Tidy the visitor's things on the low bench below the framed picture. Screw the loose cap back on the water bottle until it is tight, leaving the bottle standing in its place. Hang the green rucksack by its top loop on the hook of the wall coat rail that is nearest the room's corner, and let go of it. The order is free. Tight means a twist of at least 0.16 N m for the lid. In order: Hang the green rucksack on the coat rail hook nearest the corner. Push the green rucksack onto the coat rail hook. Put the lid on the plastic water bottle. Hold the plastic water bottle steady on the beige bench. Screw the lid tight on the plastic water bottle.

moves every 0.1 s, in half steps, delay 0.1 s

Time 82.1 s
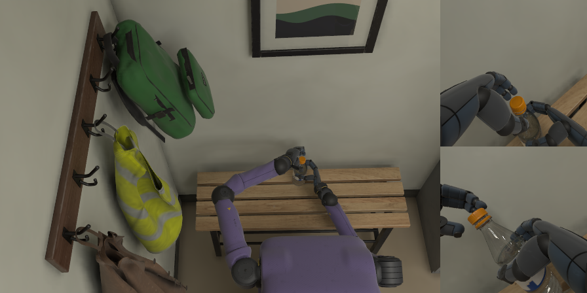C560 R563999514411513543544500590056t517506606i526577607m507577607e619999405 L560999514538592507483514402049t517491605i526427606m507427606e476951447

L505496498493438523500m500501500
Rm500485498 L506496501489438523500
L506496501485438522500
L506496501484438519500
L504496502483442516500
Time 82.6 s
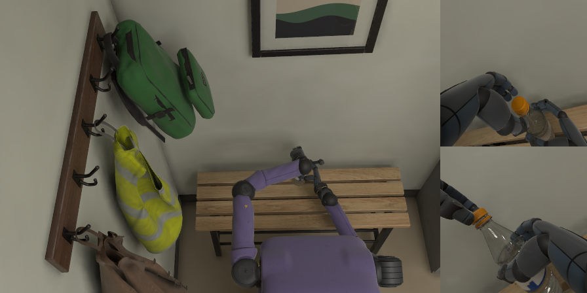C560 R563999514411513544544500590056t517506606i526577607m507577607e619999405 L561999514512599511538506408047t517491606i526429606m507429606e496946449

L504498500483448512500e598538490
L503498499487458509500
L501500498488468507500e578536480
L499496497494482504500
hold
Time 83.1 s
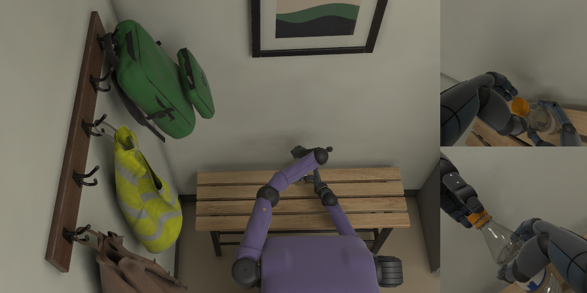C560 R563999514411513544544500590056t517506606i526577607m507577607e619999405 L562999515501600500571499430047t517491606i526429606m507429606e520952446

L496498498
hold
Lt500495500i500505500m500505500
L501496498
L502498501t499495500i500505500m500505500
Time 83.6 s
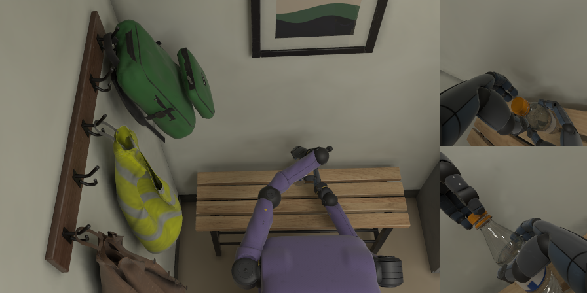C560 R563999514411513543544500590056t517506606i526577607m507577607e619999405 L562999515500600500572500430042t517489606i526431606m507431606e522953446

L504498502t499496500i500505500m500505500
L503498499t500496500i500504500m500504500
Lt500496500i500504500m500504500
Lt500496500i500504500m500504500
Lt500496500i500504500m500504500
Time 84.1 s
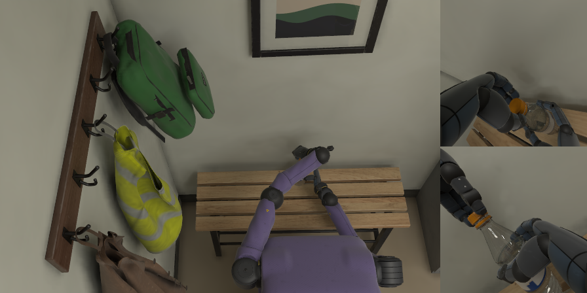C560 R563999514411513543544500590056t517506606i526577607m507577607e619999405 L563999515500600500572500430029t517483606i526438606m507438606e524953445

Rt501536492 L499496497500502500500t500496500i500499500m500504500
L499498497500512500500t500494499i500503499m500501500
L497498496500528500500t502481495i500512496m500506498
L495498496500546500500t503469488i500521491m500511496e435510520
L497498496501562498500t503467487i500523490m500512496
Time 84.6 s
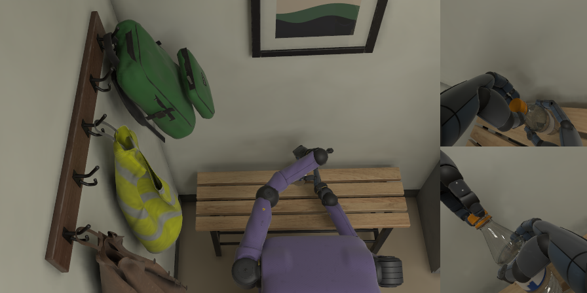C560 R563999514411513543544500590056t517506606i526577607m507577607e619999405 L563999516500600500560500420024t517479605i526440606m507440606e520953447

L499498497501568498500t503467486i500524489m500514495
L497496496500570500500
L497498496500570500500m500513496
L499498497499570497500
L499498497499568497500
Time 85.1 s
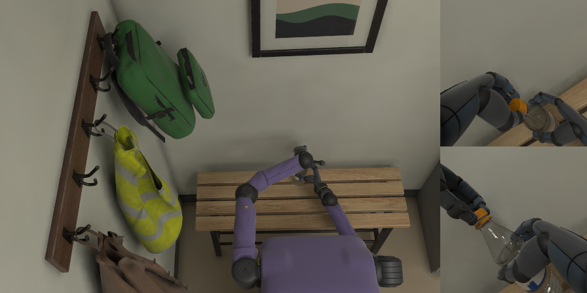C560 R563999514411513544544500590056t517506606i526577607m507577607e619999405 L562999515500600500500500400022t516478605i526441606m507441606e499954450

L498498499500568500500
L498498499500564500500
L498498499500558500500
L499498497500548500500
L499498497501536498500
